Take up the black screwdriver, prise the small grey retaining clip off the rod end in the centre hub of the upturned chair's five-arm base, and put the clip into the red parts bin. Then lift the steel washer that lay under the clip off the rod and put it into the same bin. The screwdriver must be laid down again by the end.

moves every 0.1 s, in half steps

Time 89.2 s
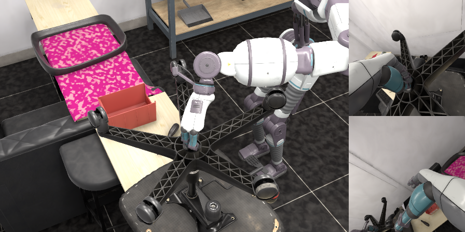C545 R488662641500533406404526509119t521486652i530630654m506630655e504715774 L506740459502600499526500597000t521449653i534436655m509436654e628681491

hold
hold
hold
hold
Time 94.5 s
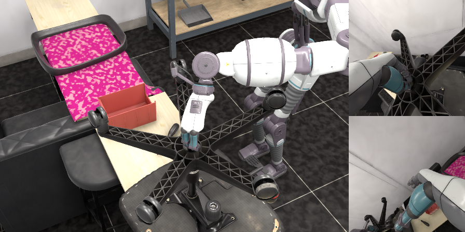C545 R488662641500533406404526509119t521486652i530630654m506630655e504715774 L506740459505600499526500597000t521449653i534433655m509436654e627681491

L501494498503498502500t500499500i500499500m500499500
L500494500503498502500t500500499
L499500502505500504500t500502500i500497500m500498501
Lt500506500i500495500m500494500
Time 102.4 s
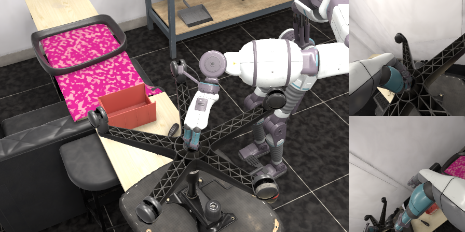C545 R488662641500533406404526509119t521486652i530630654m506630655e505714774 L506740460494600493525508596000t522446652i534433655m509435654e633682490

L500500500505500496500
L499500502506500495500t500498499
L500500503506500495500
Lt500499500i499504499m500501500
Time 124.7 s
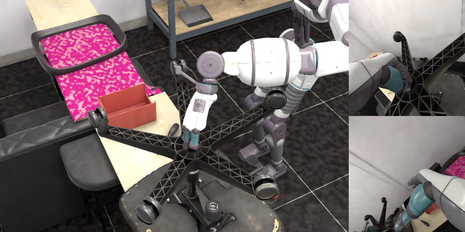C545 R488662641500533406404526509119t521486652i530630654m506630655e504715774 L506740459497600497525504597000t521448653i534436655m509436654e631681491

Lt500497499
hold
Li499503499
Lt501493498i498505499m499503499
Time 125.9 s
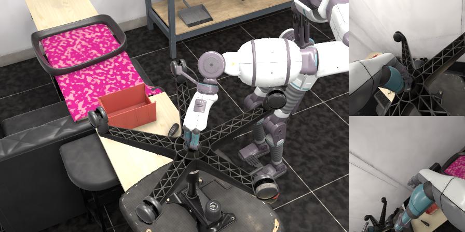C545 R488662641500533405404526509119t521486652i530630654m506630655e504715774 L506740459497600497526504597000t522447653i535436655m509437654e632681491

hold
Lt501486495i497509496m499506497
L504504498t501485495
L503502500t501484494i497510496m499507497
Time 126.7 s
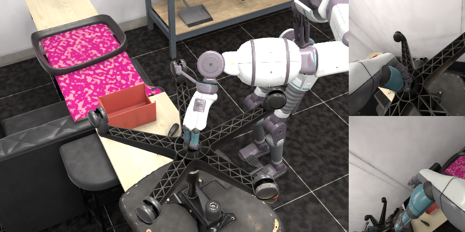C545 R488662641500533406404526509119t521486652i530630654m506630655e504715774 L506740460497600497525504597000t522446653i535436655m509436655e631681491

L500502500t500495498
Lm500503499
hold
L501500498
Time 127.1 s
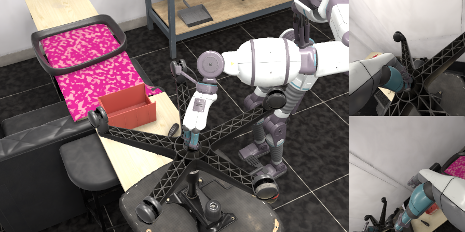C545 R488662641500533406404526509119t521486652i530630654m506630655e504715774 L506740460497600497525504597000t522447653i534437655m509436655e631681491

L501498496502500497500t500498499i500499500m500500499
L499494494506500495500t500504500i499498499m500496500
L499494494507500493500t499508500i501493500m500493500
L499496494506500495500i500492501
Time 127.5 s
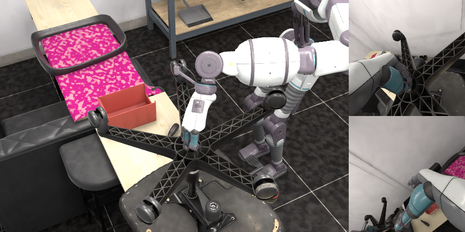C545 R488662641500533406404526509119t521486652i530630654m506630655e504715774 L506739459501600501526499597000t521452653i534432655m509431654e629680491

Li500495500m500496500
L500502497501500498500
L500504500
L500504500
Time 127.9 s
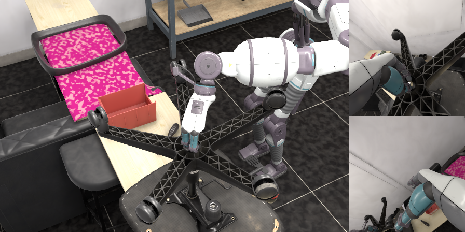C545 R488662641500533406404526509119t521486652i530630654m506630655e504715774 L506739459502600502525498597005t521455653i534429655m509429654e628680491

hold
hold
L500504500
L498506499
L498508499
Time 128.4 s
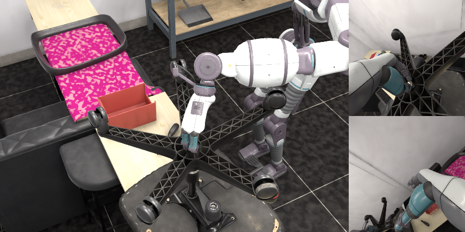C545 R488662641500533406404526509119t521486652i530630654m506630655e504715774 L506740458502600502526498597005t521455653i534429655m509429654e628680491

L500508500
hold
L502508501m500499501
L502508501i500499500
Lm500499501
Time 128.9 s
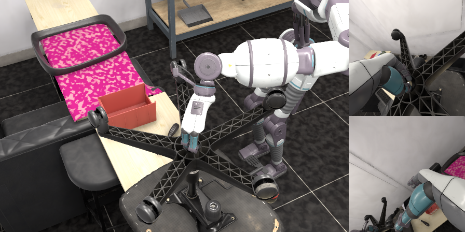C545 R488662641500533406404526509119t521486652i530630654m506630655e504715774 L506740459502600501526498597005t521455653i534429655m509429654e628681491

Lm500498501
hold
Lt500499501i500502500m500501501
Lt500496500i500505500m500504500
Lm500505500
L502508501t500495500i500506500m500505500
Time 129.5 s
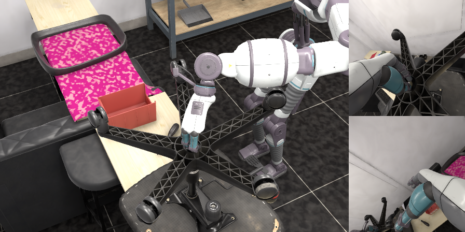C545 R488662641500533406404526509119t521486652i530630654m506630655e504715774 L506740458501600501525498597000t521452653i534431655m509433654e628681491

Lt501497499i499502499m500500499
Lt501495498i499503498m500500499
hold
Lt501494499i499505499m500502500
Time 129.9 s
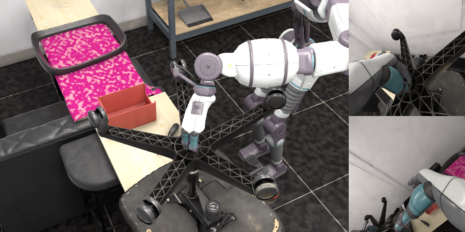C545 R488662641500533406404526509119t521486652i530630654m506630655e504715774 L506740459501600501526498597000t521450652i534432654m509434653e629681491

hold
hold
hold
L500506500
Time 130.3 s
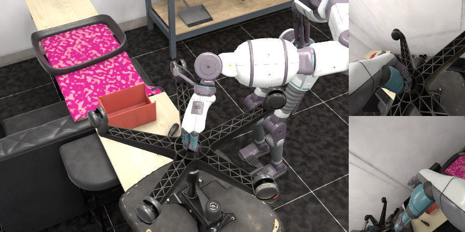C545 R488662641500533405404526509119t521486652i530630654m506630655e504715774 L506740459501600501526498597000t521449653i534433655m509435654e629681491

hold
L500504500499500502500
L502504501495500504500
L502502501494500505500
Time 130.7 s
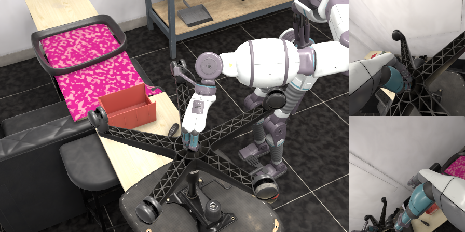C545 R488662641500533406404526509119t521486652i530630654m506630655e504715774 L506740459500600500526500597000t521449653i534433655m509435654e629681491

L503502500494500505500
L503502500t501495498m500502499
Li499504498
Lt501494498
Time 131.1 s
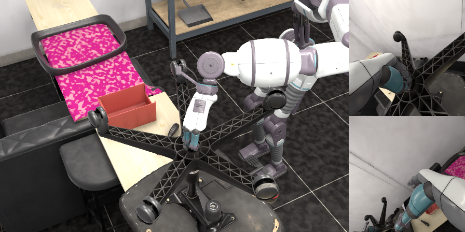C545 R488662641500533406404526509119t521486652i530630654m506630655e504715774 L506740459498600497526503597000t521449653i534433655m509435654e631681491

Lt501495499i499504499
Lt501494499
Lt501491497i499506498m499503499
Lt501490497m499504499
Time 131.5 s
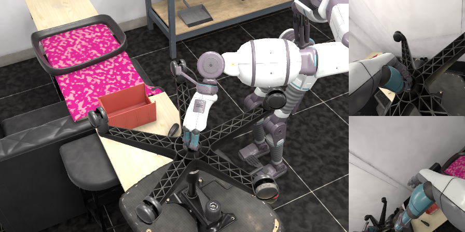C545 R488662641500533405404526509119t521486652i530630654m506630655e504715774 L506740459498600497526503597000t521448653i534433655m509435654e631681491

L500504500499500502500t501489496i499507497m499505498
Lt502488496
Lt502487496i498507498m500505498
Lt502487495i497507497
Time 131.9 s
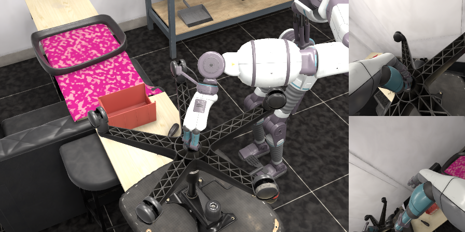C545 R488662641500533405404526509119t521486652i530630654m506630655e504715774 L506740459497600497526504597000t521447653i535434655m509436654e631682491

Lt502487495i497508497m500505497
Lt502486495i498509497m499506497
Lt502485495
L501502498501500498500
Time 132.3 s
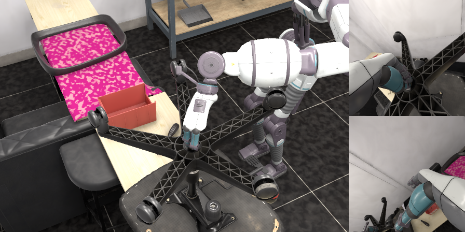C545 R488662641500533405404526509119t521486652i530630654m506630655e504715774 L506740459497600497526504597000t521447653i534435655m509436654e631682491

L500500497
Lm499507497
L500500497501500498500t502490497i498506498m500505498
Lt501495498i498503499m500502499
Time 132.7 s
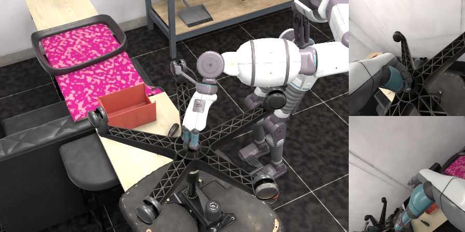C545 R488662641500533406404526509119t521486652i530630654m506630655e504715774 L506740459498600498526503597000t521447653i534436655m509436654e631681491

L498500499501498498500t501495499
hold
Lt501494498m500503499
hold
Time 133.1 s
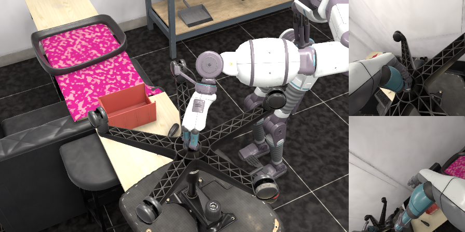C545 R488662641500533406404526509119t521486652i530630654m506630655e504715774 L506740459498600498525502597000t521448653i533435655m509436654e630681491

hold
Lt501497499i500503499m500502499
hold
hold
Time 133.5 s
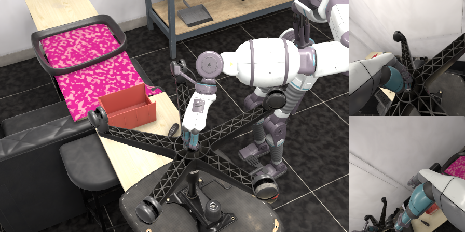C545 R488662641500533406404526509119t521486652i530630654m506630655e504715774 L506740459498600498525502597000t521448653i534436655m509436654e630681491

Lm499501500
Lt501497499i499502499
hold
hold
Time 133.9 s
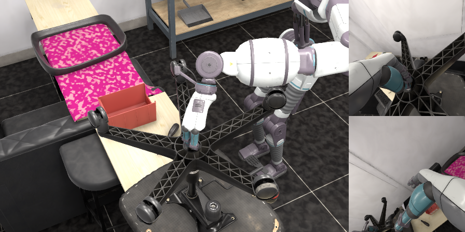C545 R488662641500533406404526509119t521486652i530630654m506630655e504715774 L506740459498600498525502597000t521448653i534436655m508436655e630681491

hold
Lt501496499m501502499
hold
hold
hold
Lt501497499m499501499
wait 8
Lt501496499m500502499
hold
hold
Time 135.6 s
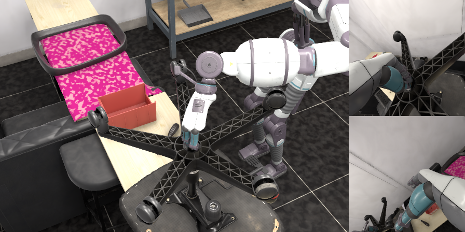C545 R488662641500533406404526509119t521486652i530630654m506630655e504715774 L506740459498600498525502597000t521448653i534435655m509436654e630681491

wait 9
Lt501497499m500501500
hold
hold
L501500498502500497500m500502499
L501500496505502496500
L501500496506500495500
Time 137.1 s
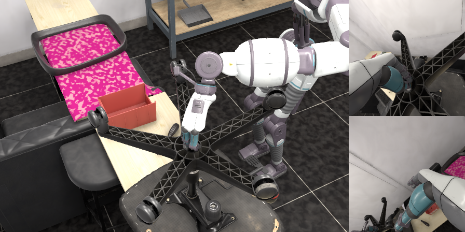C545 R488662641500533406404526509119t521486652i530630654m506630655e504715774 L506740459500600500526500597000t521448653i534435655m509436654e629681491

L501500498505500496500t500496499
L502500501t500494499i499504499m500503499
L503502502501500498500t500496499i499503499m500502499
hold
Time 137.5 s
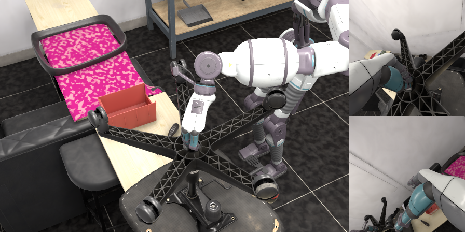C545 R488662641500533406404526509119t521486652i530630654m506630655e504715774 L506739459502600502525498597000t522447653i534434655m509436655e629681491

L502502504t500494498i499505498m500503498e502492501
Lt501493498i498506498m500504498
L503500502t501492497
Lt501492497i498508497m499505498
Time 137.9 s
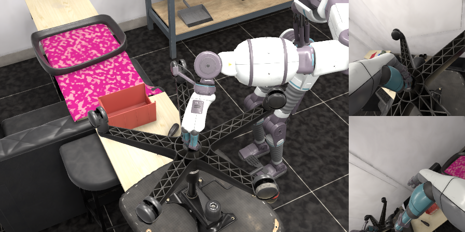C545 R488662641500533406404526509119t521486652i530630654m506630655e504715774 L506739459502600502525498597000t522446653i534433656m509435654e629680491

Lt500491497
Lt500490497
L505500504498500503500t501489496i497509497m499506497
L506502505494500505500t501489496
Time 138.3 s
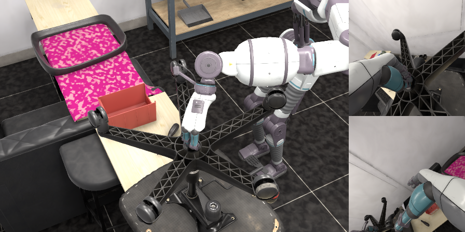C545 R487662641500533406404526509119t521486652i530630654m506630655e504715774 L506740460500600501525499597000t522445652i535434656m508436654e629680491

L506502505493500507500t501488495i497509496m500507496
L506502505490500507500t501488495i497510496
L506504502493500507500t501490496i497509496m500506497
L507504500495500504500t500495498i498506498m499504498
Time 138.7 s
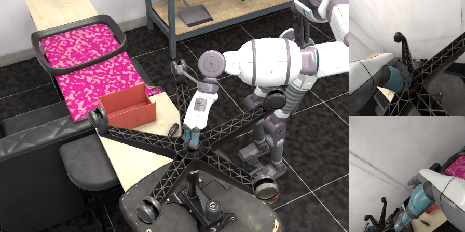C545 R488662641500533406404526509119t521486652i530630654m506630655e504715774 L506740460496600495526506597000t522445652i535434655m510436654e632681491

Lt500497499i498505498m499503499
hold
hold
L502498494504498495500t499497499
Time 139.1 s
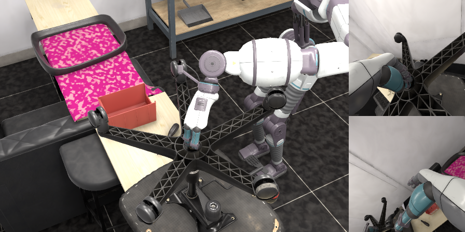C545 R488662641500533406404526509119t521486652i530630654m506630655e504715774 L506740460495600494526507596000t523445652i535433655m509436654e633681490

L499494492509498491500t499502500i499502499m500499500
L497494490511500491500t499507501i500497500m500495500
L497494490511500491500t499509500i500493500m500493500
Li500495500
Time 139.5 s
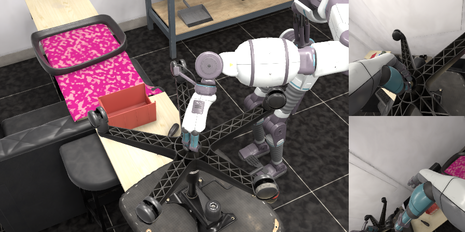C545 R488662641500533406404526509119t521486652i530630654m506630655e504715774 L506739458501600502525498597003t522453653i534429655m509430654e629680491

L498500499t500504500i499498499
hold
L500504500
hold
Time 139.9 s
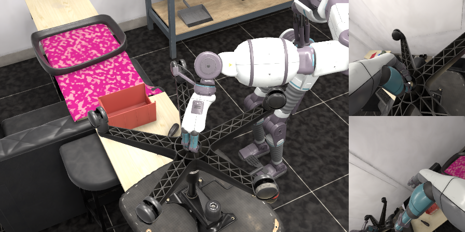C545 R488662641500533406404526509119t521486652i530630654m506630655e504715774 L506739459502600502525498597006t521455653i533429654m509429654e628680491

hold
hold
hold
L500502500
L500506500
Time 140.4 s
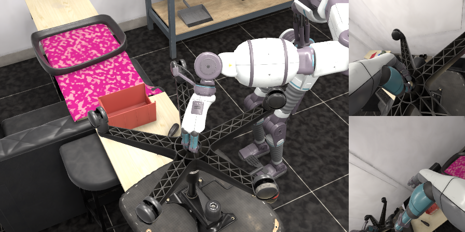C545 R488662641500533406404526509119t521486652i530630654m506630655e504715774 L506740459502600502525498597006t521455653i533429654m509429654e628680491

L500508500
L500510500m501499501
hold
Lm501498501
Lm500497501
Li501500501
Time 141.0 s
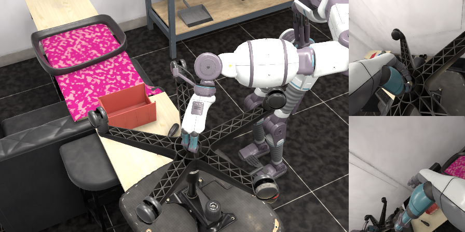C545 R488662641500533406404526509119t521486652i530630654m506630655e504715774 L506740459501600501525498597005t522455653i533429654m510430654e628681491

Lt500499500m500500501
Lt500496500i500503500m500503501
L502508501t500496500i500505500m500504501
Lt500496500i500505500m500505500
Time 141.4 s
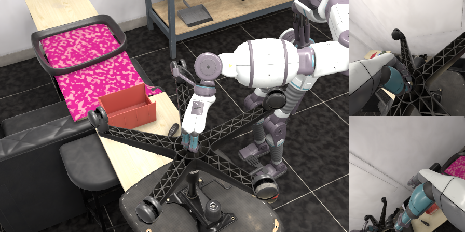C545 R488662641500533406404526509119t521486652i530630654m506630655e504715774 L506740458501600501525499597001t522453653i534431655m509432654e629681491

Lt499500500i500502500m499500500
Lt500496499i499502499m499501499
Lt500495498i499503498
Lt501494498i499505498m500503499
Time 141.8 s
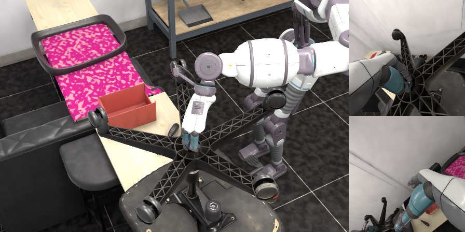C545 R488662641500533406404526509119t521486652i530630654m506630655e504715774 L506740459501600501525499597000t521450653i534432655m508434654e629681491

L500508500
hold
Li499503499
hold
L500506500
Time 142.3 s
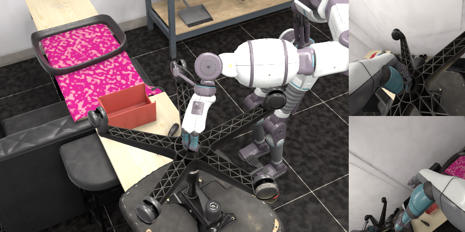C545 R488662641500533406404526509119t521486652i530630654m506630655e504715774 L506740459501600501525498597000t521450652i534433654m509436653e629681491

L500504500
L500504500500500500500
L502502501496500502500
L502502501495500504500
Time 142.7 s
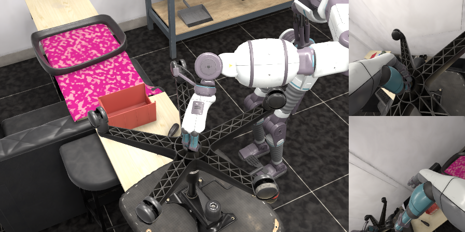C545 R488662641500533406404526509119t521486652i530630654m506630655e504715774 L506740459501600500525500597000t521450652i533432655m509436653e629681491

L502502501494500505500
hold
Lt501497499
hold
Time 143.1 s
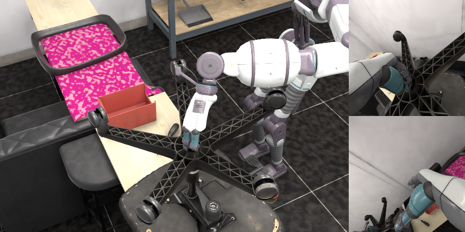C545 R488661641500533405404526509119t521486652i530630654m506630655e504715774 L506740459498600497525503597000t521450652i533433654m509436653e631681491

L500502500
hold
hold
L500502500499500502500
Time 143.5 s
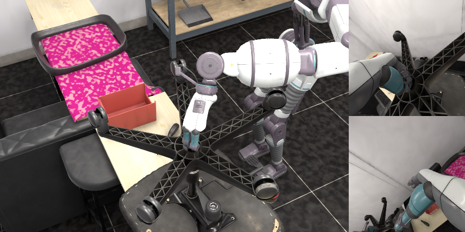C545 R488662641500533406404526509119t521486652i530630654m506630655e504715774 L506740459498600497525503597000t521450652i533433654m509436653e631681491

L502502501498500503500
L502502501495500504500e507496500
hold
L500502500496500502500t500496499
